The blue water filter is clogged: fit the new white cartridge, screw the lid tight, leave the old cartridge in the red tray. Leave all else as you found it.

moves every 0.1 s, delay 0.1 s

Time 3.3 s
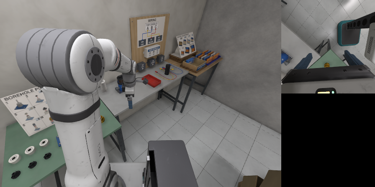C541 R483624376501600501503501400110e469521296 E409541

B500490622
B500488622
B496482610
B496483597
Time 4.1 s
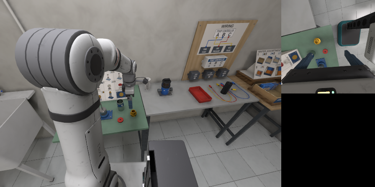C541 R482624376501600500503500400110e467521295 E409541

B504483588
B502478577
B503480572
B503481570
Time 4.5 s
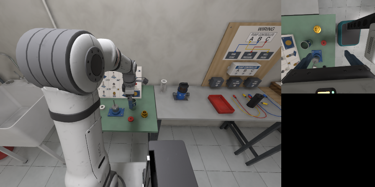C541 R482625375500600500503500400110e467521294 E409541

B501477559
B501477552
R502501501 B501478547
B500476539
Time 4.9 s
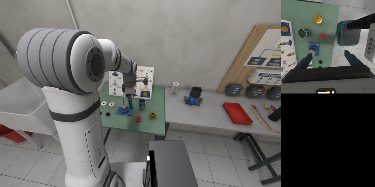C541 R482624375500600500503500400110e467521295 E409541

R501500501500501500500 B498475530
R503501502
B495476514
B490475508
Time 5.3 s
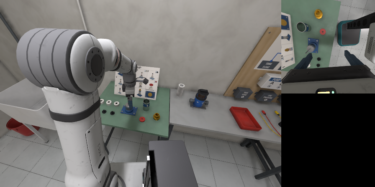C541 R483624376500600500502500400110e468521296 E409541

R501501501 B483475501
B477476488
B471477478
R501500500 B467477473
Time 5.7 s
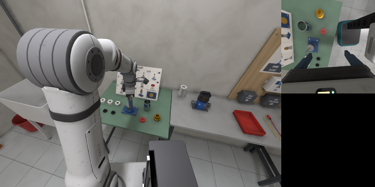C541 R483624376500600500502500400110e466521295 E409541

B462478468
B457479463
R501500500 B453480458
B449481455
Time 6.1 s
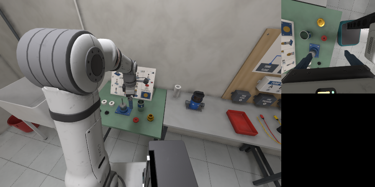C541 R483624376500600500502500400110e466521295 E409541

B446483452
B443485449
B441486447
B439488446
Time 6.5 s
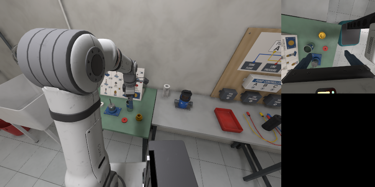C541 R483624376500600500502500400110e465521295 E409541

B437490446
B437491445
B437493443
B438495443
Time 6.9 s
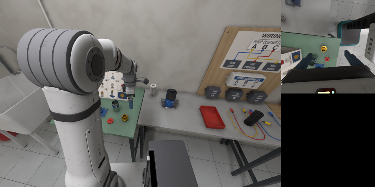C541 R483624376500600500502500400110e464521295 E409541

B440497444
B442499446
B444500449
B447501454
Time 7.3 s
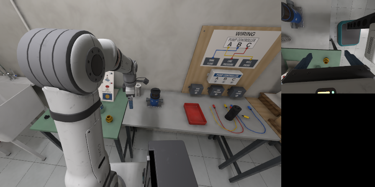C541 R483624376500600500502500400110e465521295 E409541

R500500499 B450502459
B454503463
B458504467
B463505473
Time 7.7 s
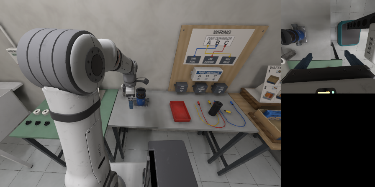C541 R483624375500600500502500400110e465521295 E409541

B467505479
B473506485
R498500500 B478506491
B483507497
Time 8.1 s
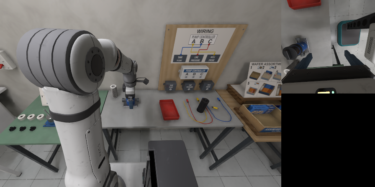C541 R483624375500600500502500400110e466521295 E409541

B489507502
B494508505
hold
hold
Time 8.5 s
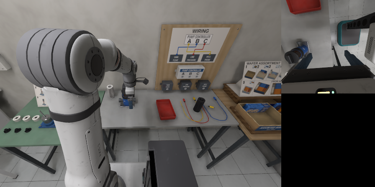C541 R483624375500600500502500400110e468521295 E409541

hold
hold
hold
hold
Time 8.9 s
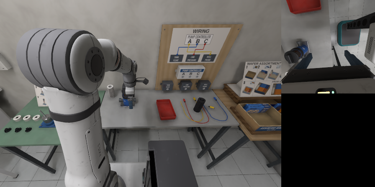C541 R483624375500600500502500400110e468521295 E409541

hold
hold
R498501505500508500500 B500500500
R497502512500519500500
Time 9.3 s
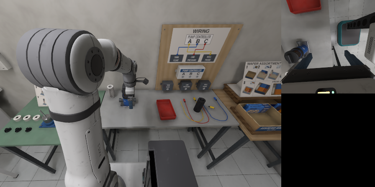C541 R483624376500600500502500400110e468521295 E409541

R494504521500535500500
R493505527500548500500
R492505528500556500500
R493505527500558500500
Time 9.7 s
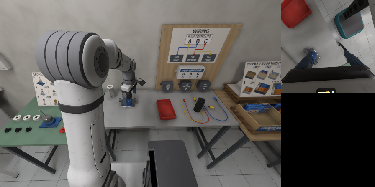C541 R481626384500600500452500413110e468523302 E409541

R493505526500559500500
R493505525500559500500
R493505524500558500500
R494504522500558500500
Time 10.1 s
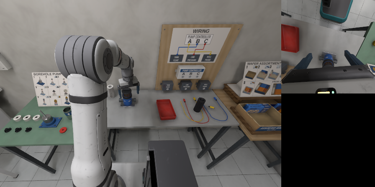C541 R478628394500600500403500475110e468527311 E409541

R494504522500559500500
R494504522500559500500
R493504523501558500500
R494504522501558500500
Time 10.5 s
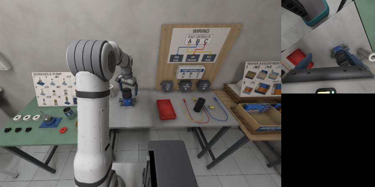C541 R475629403500600499415500553110e467531319 E409541

R494504522500558500500
R494505523500559500500
R493505524500559500500
R493505524500558500500
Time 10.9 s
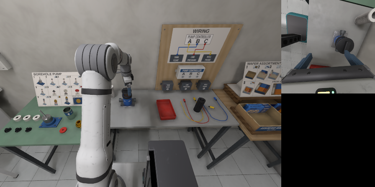C541 R473631412500600500480500598110e467536326 E409541

R493504525500558500500
R493505526500558499500
R493505528500558499500
R493505528501555500500
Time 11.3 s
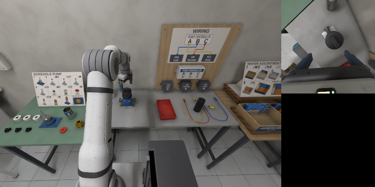C541 R470633422500600499556500583110e466543334 E409541

R494504524501544500500
R495503517500530500500
R497502509500515500500
hold
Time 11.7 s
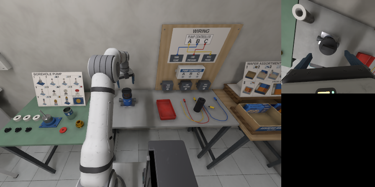C541 R468635431500600500591500541110e465550342 E409541

hold
hold
hold
R500504500
R500510499500500500496
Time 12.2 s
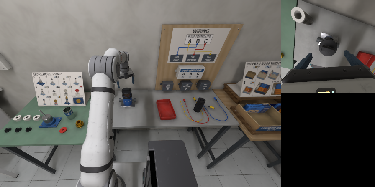C541 R468635431500600500592500540110e465550342 E409541

R499520499
R499528500500500500489
R500533500
R500532500500500500497
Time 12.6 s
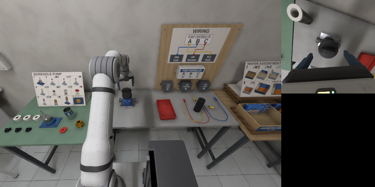C541 R467642431500600500592500540100e465552344 E409541

R500524500
R500515499
R500507500
hold
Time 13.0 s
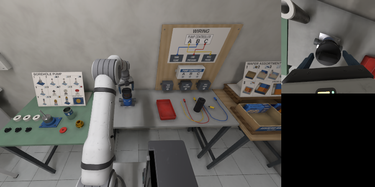C541 R468652431500600500592500540097e465556346 E409541

hold
R500499500500500500460
R500500500500500500460
R500500500500500500460
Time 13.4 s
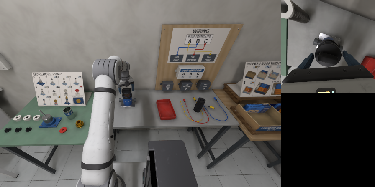C541 R468653431500600500592500540096e465556347 E409541

R500500500500500500460
R500500500500500500460
R500500500500500500490
R500500500500500500490
R500500500500500500490
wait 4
R500500500500489500500
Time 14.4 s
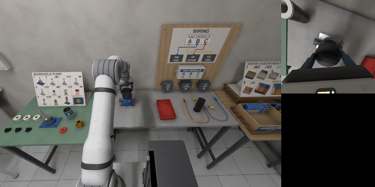C541 R468653431500600500592500540083e465556347 E409541

R500500500501476500500
R500500500501459500500
R500500500501447500500
R500500500501440500500
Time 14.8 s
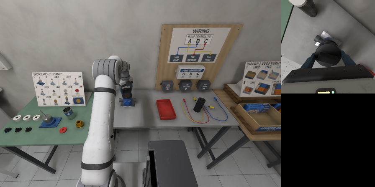C541 R468653431500600500570500571083e465556347 E409541

R500500500501439500500
R500500500501439500500
R499500499501440500500
R499500499501440501500
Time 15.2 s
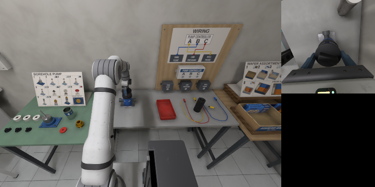C541 R468653431500600500494500600083e465556347 E409541

R499500499500440501500
R499500499500439501500
R500500499500439501500
R500500499500440501500
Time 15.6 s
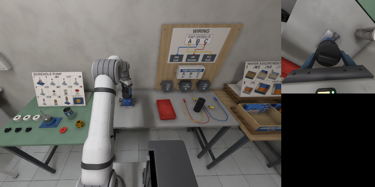C541 R468652431501600500422501563083e465556347 E409541

R500500499500440501500
R500500499500440501500
R500500499500439501500
R500500499500439501500
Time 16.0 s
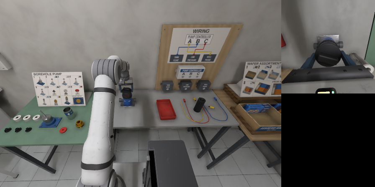C541 R468652432501600500401501485083e465556347 E409541

R500500499499440501500
R500500499499440501500
R500500499499440501500
R500500499499440501500
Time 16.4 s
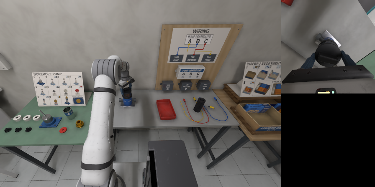C541 R468652432501600501445501416083e465556346 E409541

R501500499499440501500
R501500499499439500500
R501500499499439500500
R501500499499440500500
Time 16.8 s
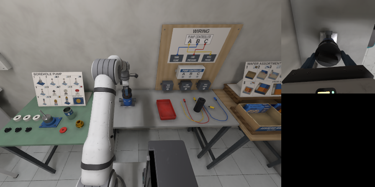C541 R468652431500600501525501403083e465555346 E409541

R501500499499440500500
R501500499499439500500
R501500500499443500510
R500500500499462500500
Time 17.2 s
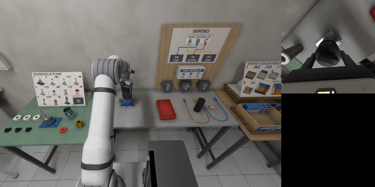C541 R468652431500600501589501454083e465555346 E409541

R500500500500487499500
R500500500500520499500
R500499500500545500500
R500499500499558500500
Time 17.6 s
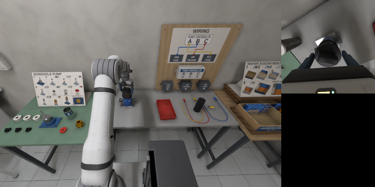C541 R468652431500600501590500457093e465555346 E409541

R500500500499560500500
R499500500500560500500
R500500500500561500500
R500500500500561500500
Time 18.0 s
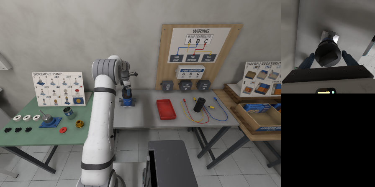C541 R467652431500600500530500405093e465556346 E409541

R500500500500560500500
R500500500500560499500
R500499500500560500500
R500500500500561500500
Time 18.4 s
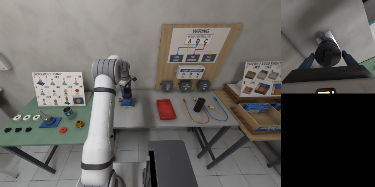C541 R468652431500600500449501414093e465555346 E409541

R500500500500561500500
R500500500499560500500
R500500500499560500500
R500500500500561500500
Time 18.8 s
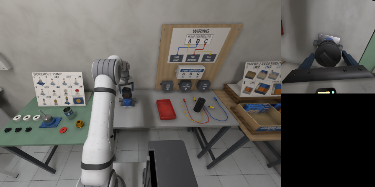C541 R468652431500600500402500480093e465556346 E409541

R500500500500561500500
R499500500500560500500
R500500500500556500460
R500500500500538500460
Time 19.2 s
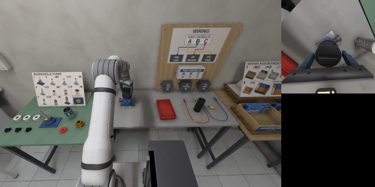C541 R467652431500600500419500559093e465556347 E409541

R500499500500513500460
R500500500500480500460
R500500500500455500490
R500500500500442500490
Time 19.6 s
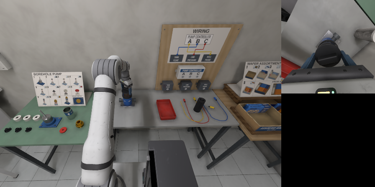C541 R467652431500600500422500563082e465556346 E409541

R500500500500440500490
R500500500500440500500
R500500500500440500500
R500500500500439500500
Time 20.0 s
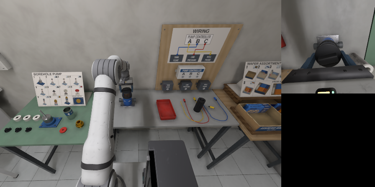C541 R468652431500600500401500485082e465556347 E409541

R500500500500439501500
R500500500500439501500
R500500500500440501500
R499500500500440501500
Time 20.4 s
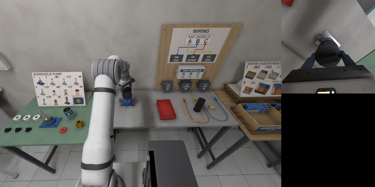C541 R468652431501600500445500416082e465556347 E409541

R499500500500440501500
R499500500500439501500
R499500500500439501500
R499500500500439501500
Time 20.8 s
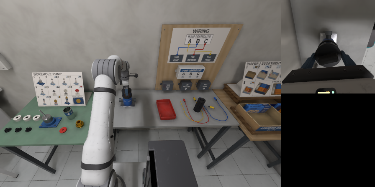C541 R468652432501600500525500403082e465555346 E409541

R499500499500440501500
R499500499500440501500
R499500499499443500510
R500500499499462500500
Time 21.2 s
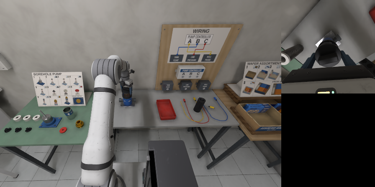C541 R468652431500600501588500453082e465555346 E409541

R500500499500483500500
hold
hold
hold
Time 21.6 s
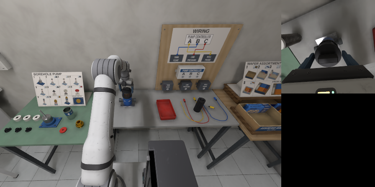C541 R468652431500600501597500476092e465555346 E409541

hold
hold
R500500500500522500500
R500500500500543500500
R500500500500555500500
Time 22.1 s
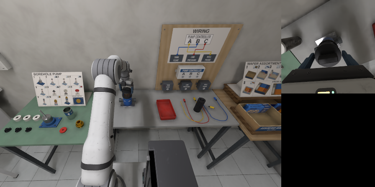C541 R468652431500600500591500459092e465555346 E409541

R500499500500555500500
R500500500500556500500
R500500500500556500500
R500500500500556500500
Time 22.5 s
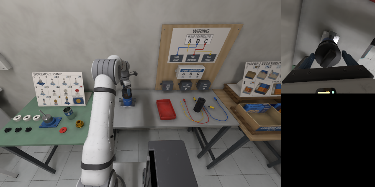C541 R468652431500600500537500407092e465555346 E409541

R499499500500556500500
R499499500500556500500
R500500500500556500500
R500500500500556500500
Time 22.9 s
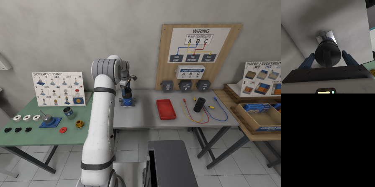C541 R467652431500600500461501408092e465555346 E409541

R500500500500556500500
R500500500500556500500
R500500500500556500500
R500500500500556500500
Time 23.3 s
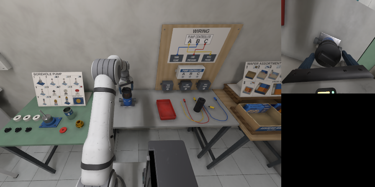C541 R468652431500600500408501461092e465555346 E409541

R500500500500555500500
R500500500500555500500
R500500500500556501500
R500500500500556501500
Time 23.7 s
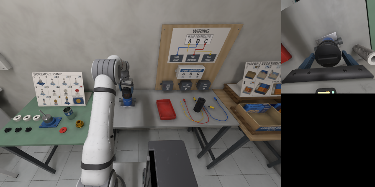C541 R467652431501600500407500536092e465555346 E409541

R500499500500556500500
R500499500500556500500
R500500500500556500500
R500500500500556500500
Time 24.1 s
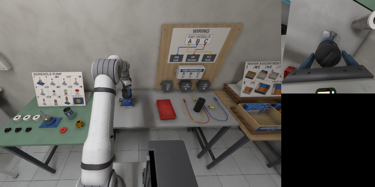C541 R468652431500600500459500591092e465555346 E409541

R500500500499556500500
R499500500500556500500
R500500500500552500460
R500499500500535500460
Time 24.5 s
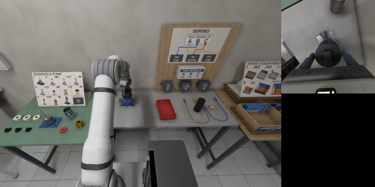C541 R467652431500600500534500594092e465556346 E409541

R500499500500512500460
R500500500500480500490
R500500500500455500490
R500500500500442500490
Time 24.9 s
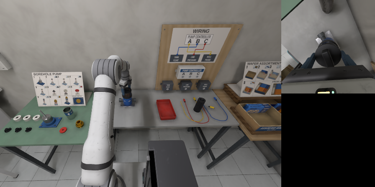C541 R468652432500600500537500593083e465556346 E409541

R500500500500439500500
R500500500500439500500
R500500500500440500500
R500500500500440500500
